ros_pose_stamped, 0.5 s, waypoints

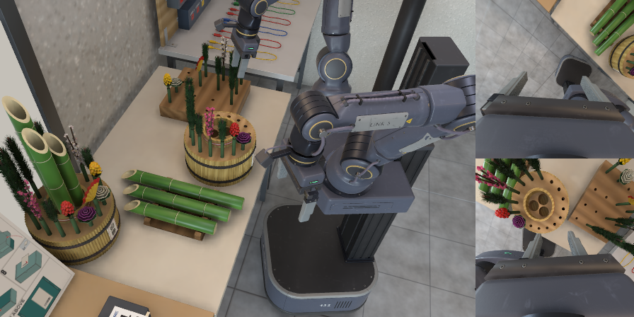R 381 -159 351, 16 5 -99, 26 -97 -1, 52. L 295 403 433, 3 1 -100, 26 -97 0, 110. Base. Camera 465 936 1142, -6 -67 -74, -100 5 3
right_pose: {position: {x: 0.3810, y: -0.1595, z: 0.3510}, orientation: {x: -0.988, y: -0.129, z: -0.085, w: 0.014}}
right_gripper: {position: 0.0521}
left_pose: {position: {x: 0.2955, y: 0.4035, z: 0.4326}, orientation: {x: -0.991, y: -0.130, z: -0.016, w: 0.002}}
left_gripper: {position: 0.1100}
base: {forward: 0.0000, left: 0.0000, turn_left: 0.000}

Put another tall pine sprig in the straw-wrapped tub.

right_pose: {position: {x: 0.3805, y: -0.3318, z: 0.3444}, orientation: {x: -0.964, y: -0.251, z: -0.085, w: 0.023}}
left_pose: {position: {x: 0.2954, y: 0.4033, z: 0.4327}, orientation: {x: -0.991, y: -0.130, z: -0.016, w: 0.002}}
base: {forward: 0.0001, left: 0.0000, turn_left: 0.000}
